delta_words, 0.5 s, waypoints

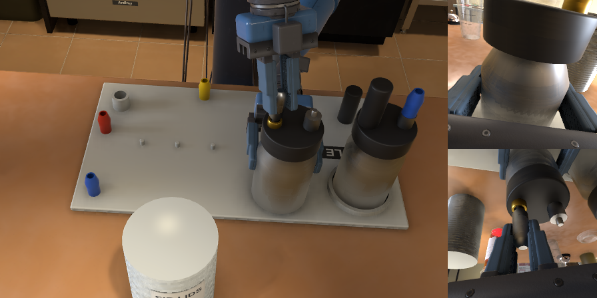R 103 505 516, 14 90 -42, 95 0 31, 19. L 129 640 521, -3 8 -100, -100 0 3, 91. Camera 736, 4 76 65, 100 -5 0

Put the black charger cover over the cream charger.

R left 1 up 8 away 3 tipaway 0 open 14 L right 1 down 4 tipaway 0 close 10
